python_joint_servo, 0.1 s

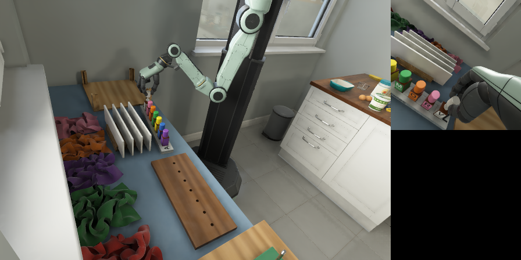R joints 69 4 128 16 -95 -19, 312 -395 133, 3 -2 -100, 73 -68 3, 16, tips 19 35 148, 31 70 150, 8 72 149, -14 51 68. Torso joints 630. Base. Camera 1262 152 709, -79 -20 -58, -36 92 17
arm.servo_j([1.204, 0.061, 2.236, 0.283, -1.666, -0.333])
arm.gripper.move(0.016)
arm.move_thumb(0.019, 0.035, 0.148)
arm.move_index(0.031, 0.070, 0.150)
arm.move_middle(0.008, 0.072, 0.149)
arm.move_ring(-0.014, 0.051, 0.068)
torso.move(0.630)
base.move(0.000, 0.000, 0.000)

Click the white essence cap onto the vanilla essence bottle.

arm.servo_j([1.202, 0.042, 2.217, 0.272, -1.623, -0.340])
arm.gripper.move(0.001)
arm.move_thumb(0.021, 0.053, 0.143)
arm.move_index(0.029, 0.060, 0.146)
arm.move_middle(0.008, 0.065, 0.146)
arm.move_ring(-0.014, 0.050, 0.068)
